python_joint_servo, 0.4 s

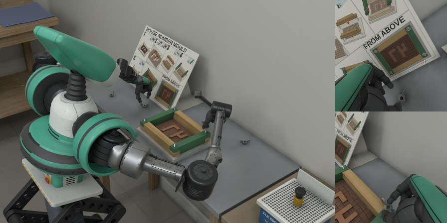R joints 78 55 -63 102 88 -55 25, 566 -110 99, -16 42 -90, 91 41 3, 7, tips 17 31 125, 15 61 126, 7 44 66, -10 42 59, -22 40 53. L joints 73 76 -65 125 49 -71 63, 515 274 50, 4 0 -100, -99 -16 -3, 20, tips 15 -22 124, 15 -71 125, 6 -43 74, -10 -40 66, -21 -39 59. Torso joints 182. Base. Camera -400 -1174 1089, 49 68 -55, 81 -59 0
right.servo_j([1.369, 0.954, -1.091, 1.775, 1.537, -0.967, 0.436])
right.gripper.move(0.007)
right.move_thumb(0.017, 0.031, 0.125)
right.move_index(0.015, 0.061, 0.126)
right.move_middle(0.007, 0.044, 0.066)
right.move_ring(-0.010, 0.042, 0.059)
right.move_little(-0.022, 0.040, 0.053)
left.servo_j([1.280, 1.318, -1.141, 2.187, 0.852, -1.240, 1.093])
left.gripper.move(0.020)
left.move_thumb(0.015, -0.022, 0.124)
left.move_index(0.015, -0.071, 0.125)
left.move_middle(0.006, -0.043, 0.074)
left.move_ring(-0.010, -0.040, 0.066)
left.move_little(-0.021, -0.039, 0.059)
torso.move(0.182)
base.move(0.000, 0.000, 0.000)

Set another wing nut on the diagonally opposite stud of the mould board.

right.servo_j([1.361, 0.958, -1.091, 1.776, 1.535, -0.960, 0.432])
right.gripper.move(0.000)
right.move_thumb(0.017, 0.036, 0.123)
right.move_index(0.016, 0.055, 0.124)
right.move_middle(0.007, 0.045, 0.067)
right.move_little(-0.022, 0.041, 0.053)
left.servo_j([1.265, 1.319, -1.149, 2.183, 0.837, -1.219, 1.090])
left.gripper.move(0.019)
left.move_thumb(0.015, -0.023, 0.124)
left.move_little(-0.021, -0.039, 0.060)
